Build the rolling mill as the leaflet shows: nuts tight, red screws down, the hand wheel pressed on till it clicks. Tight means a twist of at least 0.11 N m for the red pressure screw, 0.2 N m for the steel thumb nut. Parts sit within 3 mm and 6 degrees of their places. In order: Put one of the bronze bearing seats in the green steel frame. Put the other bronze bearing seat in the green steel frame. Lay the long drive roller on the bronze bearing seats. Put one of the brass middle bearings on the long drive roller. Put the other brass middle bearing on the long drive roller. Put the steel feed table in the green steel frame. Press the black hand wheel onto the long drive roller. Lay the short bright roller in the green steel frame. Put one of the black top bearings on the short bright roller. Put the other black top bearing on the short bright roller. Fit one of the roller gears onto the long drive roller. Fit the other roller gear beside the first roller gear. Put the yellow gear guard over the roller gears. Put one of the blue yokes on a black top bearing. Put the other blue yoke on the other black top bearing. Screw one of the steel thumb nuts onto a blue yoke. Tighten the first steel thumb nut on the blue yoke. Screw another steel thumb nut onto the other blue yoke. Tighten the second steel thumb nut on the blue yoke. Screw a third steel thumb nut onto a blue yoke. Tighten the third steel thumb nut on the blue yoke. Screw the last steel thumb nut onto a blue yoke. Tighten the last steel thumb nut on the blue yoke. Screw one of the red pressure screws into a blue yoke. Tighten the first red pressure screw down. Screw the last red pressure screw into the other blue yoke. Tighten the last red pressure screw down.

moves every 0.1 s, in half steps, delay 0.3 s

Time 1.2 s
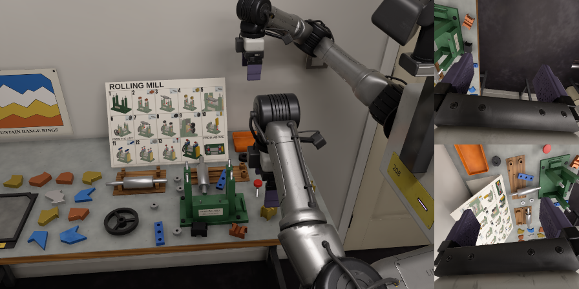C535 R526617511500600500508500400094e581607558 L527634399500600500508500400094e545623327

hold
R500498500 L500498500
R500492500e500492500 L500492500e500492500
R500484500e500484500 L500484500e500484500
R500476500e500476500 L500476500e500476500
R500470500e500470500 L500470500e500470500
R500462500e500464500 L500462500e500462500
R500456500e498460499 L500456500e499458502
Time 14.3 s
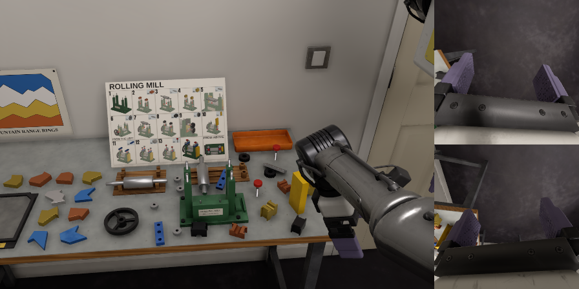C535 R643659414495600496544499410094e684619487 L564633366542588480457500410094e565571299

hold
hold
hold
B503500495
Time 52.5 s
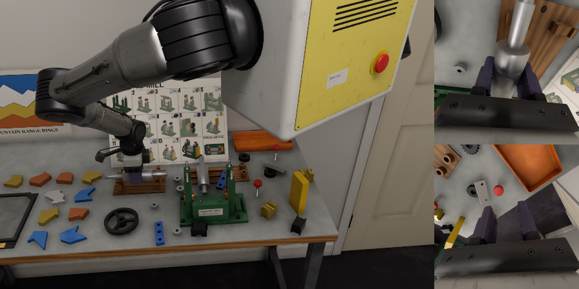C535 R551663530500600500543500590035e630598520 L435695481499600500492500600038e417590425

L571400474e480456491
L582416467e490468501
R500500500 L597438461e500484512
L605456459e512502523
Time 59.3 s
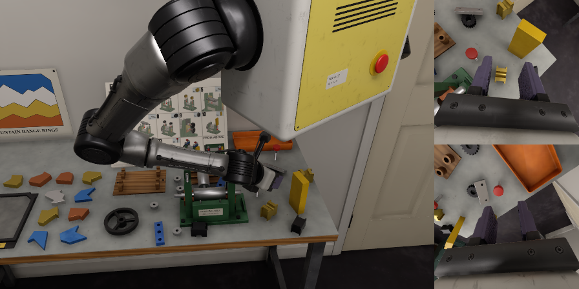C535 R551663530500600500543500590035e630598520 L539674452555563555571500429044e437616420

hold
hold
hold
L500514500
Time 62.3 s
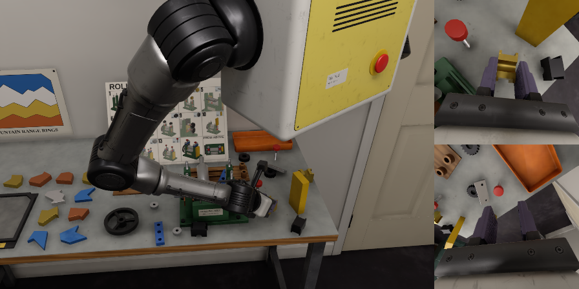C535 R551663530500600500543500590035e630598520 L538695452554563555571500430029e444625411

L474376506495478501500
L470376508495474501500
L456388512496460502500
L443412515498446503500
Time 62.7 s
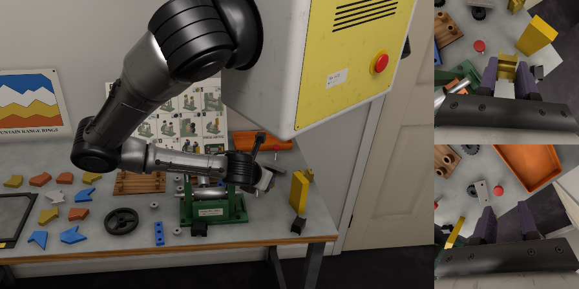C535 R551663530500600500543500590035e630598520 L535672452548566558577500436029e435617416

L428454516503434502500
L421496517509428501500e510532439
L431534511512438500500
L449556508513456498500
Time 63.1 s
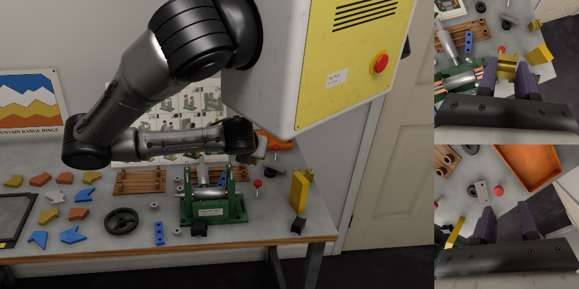C535 R551663530500600500543500590035e630598520 L525649454528569566592500461029e431614415

L472556505508476498500
L490544501
L499524502
hold
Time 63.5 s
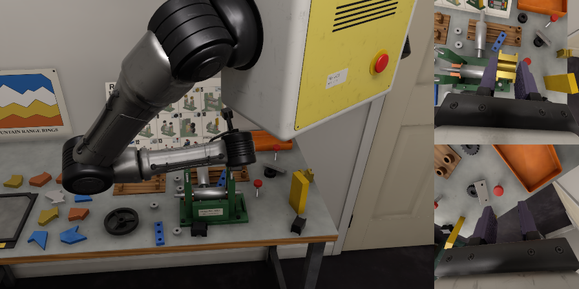C535 R551663530500600500543500590035e630598520 L510655457495564577600500507029e433620402

hold
hold
L499506497502500501500
L500514496
L500522496
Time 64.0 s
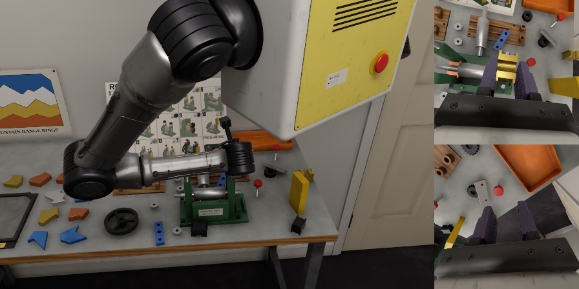C535 R551663530500600500543500590035e630598520 L510660457494563577600500508029e434621400

L501528498
L501542498
L501556498
L500560500e513510501
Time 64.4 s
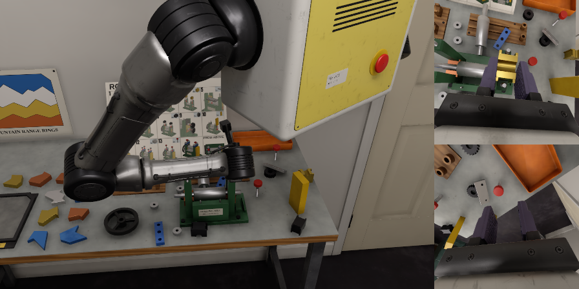C535 R551663530500600500543500590035e630598520 L509663457493563578600500508029e435621399

L500554500e514510504
L500540500e512508500
L499526497e508506498
L498512499
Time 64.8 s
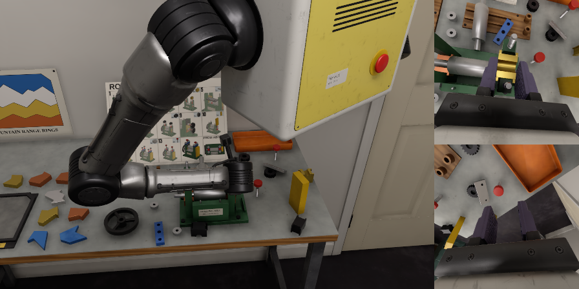C535 R551664530500600500543500590035e630598520 L510674457493563578600500508029e437624398

hold
hold
L500502500500500500515
L500502500500500500506
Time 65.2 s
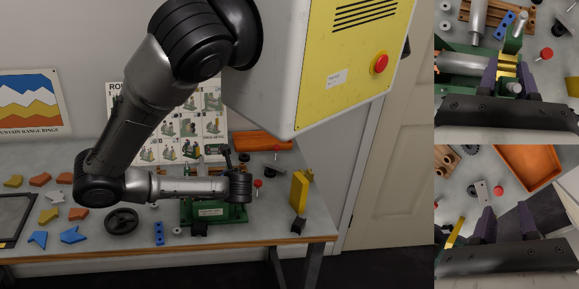C535 R551663530500600500543500590035e630598520 L510681457494562578600500508029e439625398

hold
hold
hold
hold
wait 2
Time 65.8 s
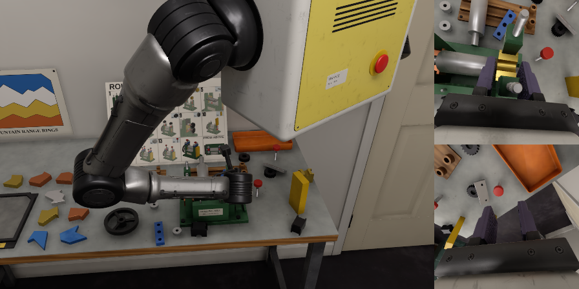C535 R551663530500600500543500590035e630598520 L510681457494562578600500508035e439625398

R501502494498516503508 L500490488
R504504489499534506500 L502478473
R507506481497554510500 L505466456
R509508477494568510500 L504450449
R510510476493574512500 L499426458498498499500
R508510475490576513500 L486412476496494495500e473480487
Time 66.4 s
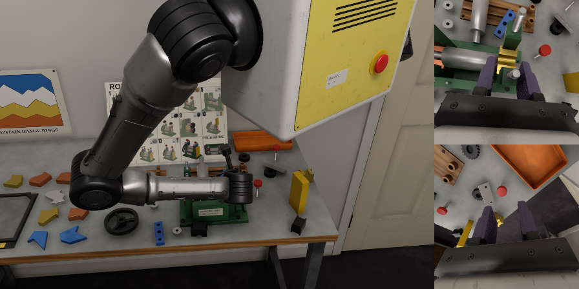C535 R551664529496600499558503581035e631599519 L510678453494562578600500508035e438625397

R508508475487576514500 L448432493484486484500
R508508475486574513500e528510463 L408460502472476472500
R506508474484574512500 L386484505465468468500
R508508475482574511500 L384498504465464468500
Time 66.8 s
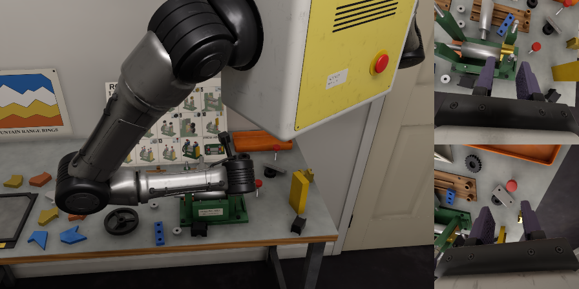C535 R553666523486599497592514537043e637600513 L508662445494565575599497511035e433622391

R510508476480574511500 L386502505464462470500
R508510475478572510500 L385504503462460473500
R508510475476572509500 L384506504462458478500
R510508476473572510500e523512453 L385506503463458481500
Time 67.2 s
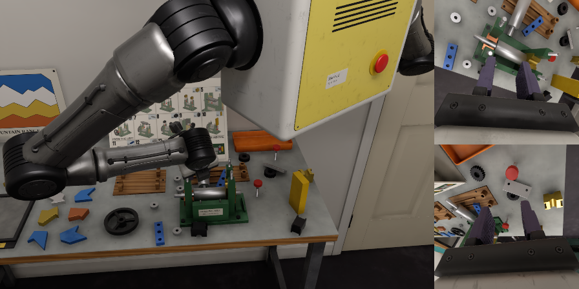C535 R555668518475597496595524479043e643601505 L483659446495584555590480538035e417606384

R511508474472570509500e523514449 L386508501463458483500
R509508473470568508500e520512449 L391512501464458486500
R508508475467570509500e518512446 L403514504467462490500
R510508476467568509500e517514443 L420512502472468493500
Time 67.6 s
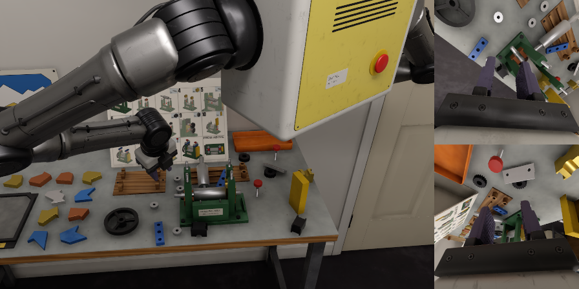C535 R557670512465593494567521428043e649603496 L458660446497596527569482570035e407589379

R511508474465568508500e515516439 L444510500479476497500
R508506475461566507500e511516437 L463506499487486499500
R510508476461566507500 L482504499493494500500
R510508476459564506500
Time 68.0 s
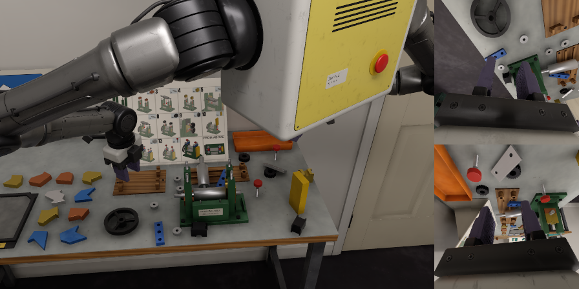C535 R559671506455589492520502402043e653606484 L438663447500600504547496588035e404582379

R509508473457562507500
R510508476457562507500
R508508475455560506500 L500500500
R508508475453560505500
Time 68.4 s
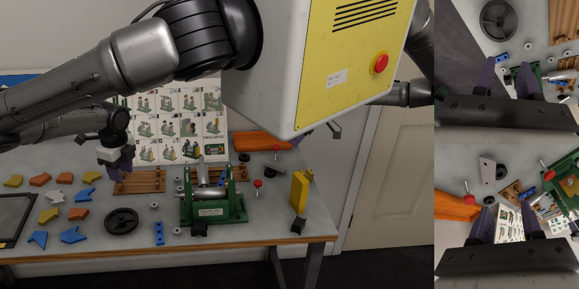C535 R561673501447584490477475406043e655609470 L434664447500600500543500590035e403581381

R510506476450558506500e490512434
R511506474449556505500
R508508475449554505500
R510508476447554504500
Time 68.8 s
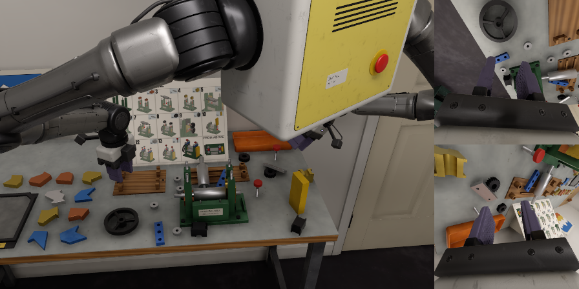C535 R563675495437577489439442447043e654612456 L435664447500600500543500590035e403581381

R510508476444552505500
R510506476444550505500
R508506475442550504500
R509506473441548505500
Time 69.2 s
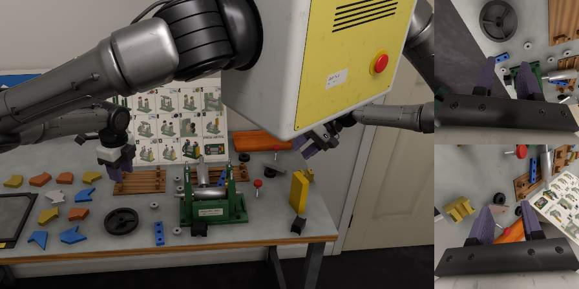C535 R565676490430570487430429495043e652613443 L435664447500600500543500590035e403581381

R510508476440546504500
R510508476438544503500
R510506476438542503500
R510506476436540502500
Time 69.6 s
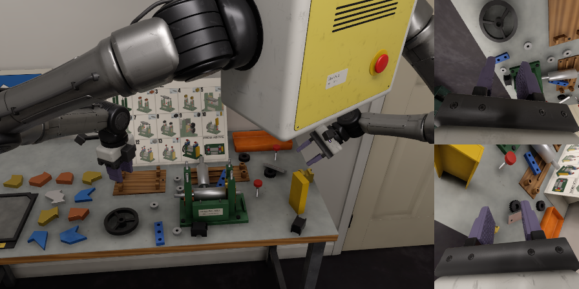C535 R567678484421560486444441558043e650614434 L435664447500600500543500590035e403581381

R510514476436538502500e486502476
R509522477441534503500e483506478
R505530484462520501500
R502532497486508501500
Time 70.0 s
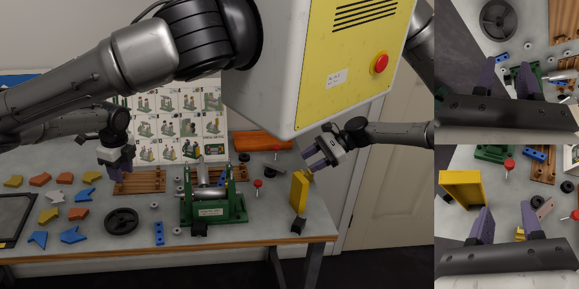C535 R569679479416553485466472590043e648613428 L435664447500600500543500590035e403581381

R500522500
hold
hold
hold
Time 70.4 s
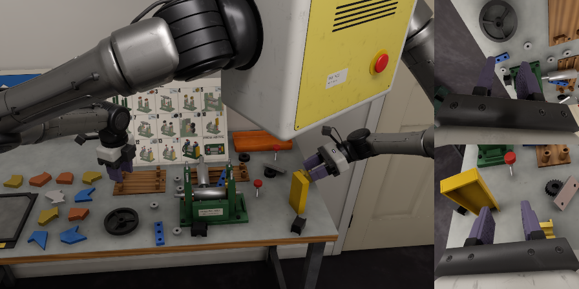C535 R570685476413547485483501599043e644616425 L435664447500600500543500590035e403581381

R501500503514492492500
R500502507530484485500
R499502509543474478500
R499502509551464472500
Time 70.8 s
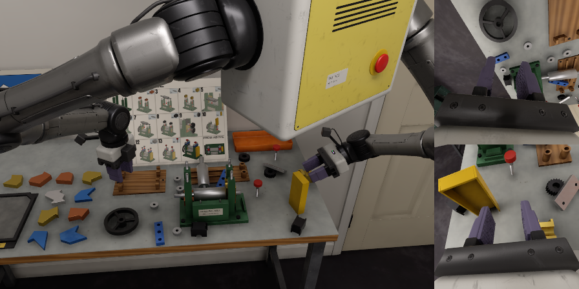C535 R570686476413548485482499598043e643616425 L435664447500600500543500590035e403581381

R502500513553458468500
R502500513550454469500e514496524
R500500512546450469500e508502526
R500500512542448467500e505506531
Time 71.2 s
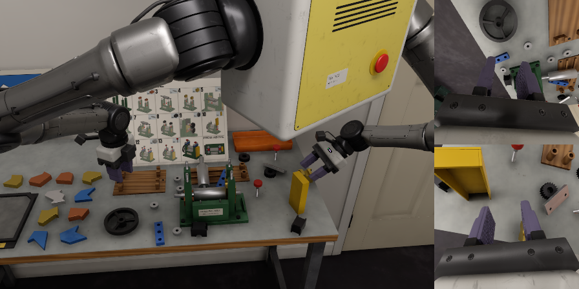C535 R570686478427567486458473587043e647614428 L435664447500600500543500590035e403581381

R504500514539444465500
R505498512534442465500
R504498514529440466500
R504498514525438466500
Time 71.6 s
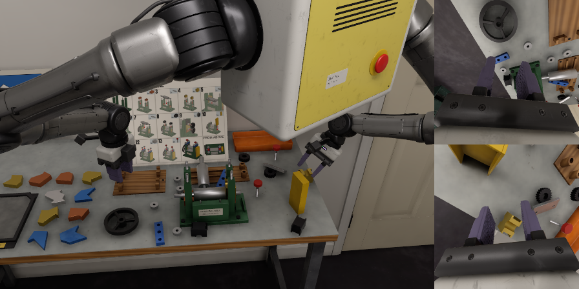C535 R571686480452587490422463551043e649614434 L435664447500600500543500590035e403581381

R502496513519438463500
R503496511515436462500
R503496511509436464500
R505496512504436461500
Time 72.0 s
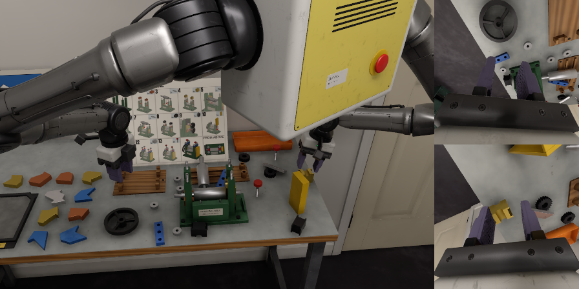C535 R571686483477597494403477508043e650616446 L435664447500600500543500590035e403581381

R504494514500436461500
R502494513495436460500
R503494511489438459500
R503492511485440459500
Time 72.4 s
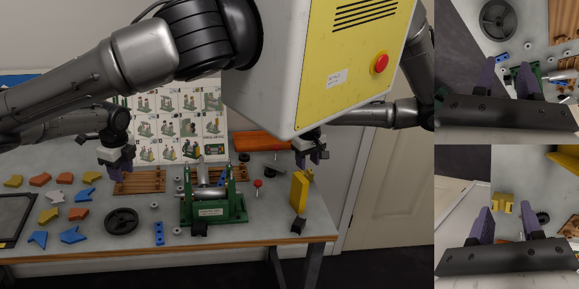C535 R572685485508600499409507460043e645621462 L435664447500600500543500590035e403581381

R502492513481446461500
R501494510480452463500e452510555
R499494506480458467500e451488596
R498494508481466473500e448468625
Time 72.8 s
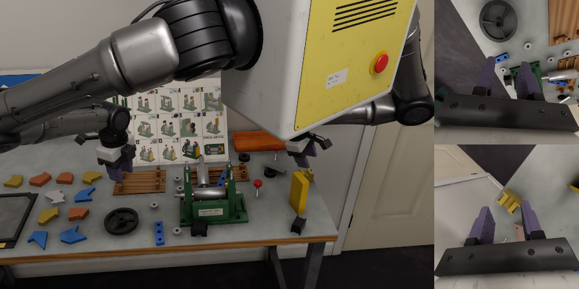C535 R573683488538592504444526421043e635625477 L435664447500600500543500590035e403581381

R503492511482472476500e443462617
R503494506480474475500e440466595
R501500505472468468500e421470584
R499508509466464464500e407474573
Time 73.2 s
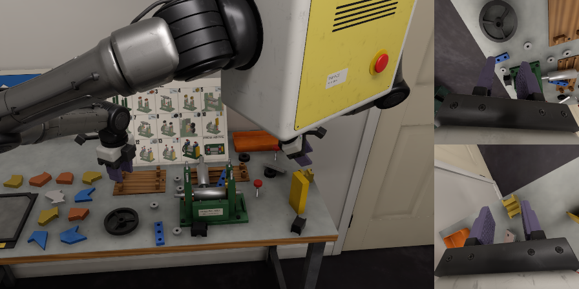C535 R573682491560580508483522404043e624622496 L435664447500600500543500590035e403581381

R498520508476476474500e423484548
R499530502490492490500e453494521
R502522497e478500506
R499508497498500499500
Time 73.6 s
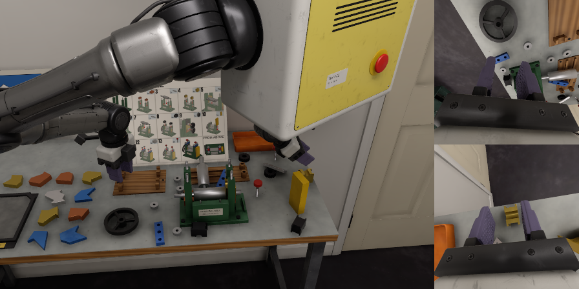C535 R573683493576565510511503401043e607616515 L434664447500600500543500590035e403581381

hold
hold
R500516500e489498503
R500532500501502503500e479500504
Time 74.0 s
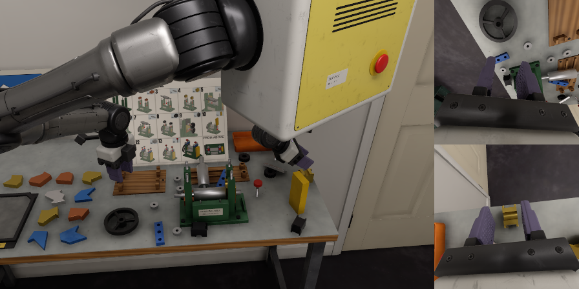C535 R573686492578562510513500401043e601615518 L435664447500600500543500590035e403581381

R498538499e479506497
R498542499
R501540498
R501532498
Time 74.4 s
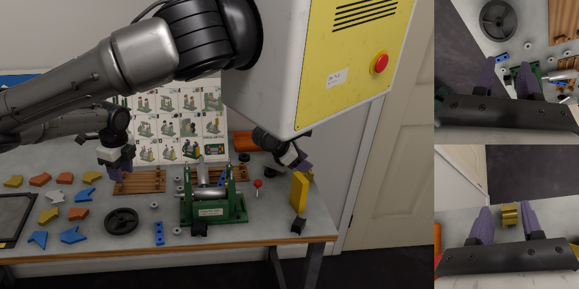C535 R573691492577563509512500401043e598615518 L434664447500600500543500590035e403581381

R500516500
R497504501
hold
hold
